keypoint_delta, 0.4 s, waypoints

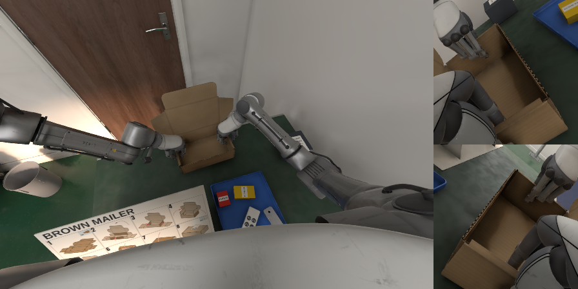R 48 678 444, 2 100 1, -95 3 -30, 6, tips 16 32 134, 19 55 131, 6 53 72, -11 47 60. L -168 677 366, -1 100 -1, -92 -1 -38, 1, tips 16 -37 133, 18 -57 134, 7 -50 66, -11 -46 60. Base. Head -9 57. Camera 728, 0 84 54, 100 0 0

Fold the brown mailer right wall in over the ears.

R548499513491501495502500498t502518495i501495499m500498499r500499500 L540501508506500503498500499t502487496i504516493m500502501r500500501 B501500500 E495499
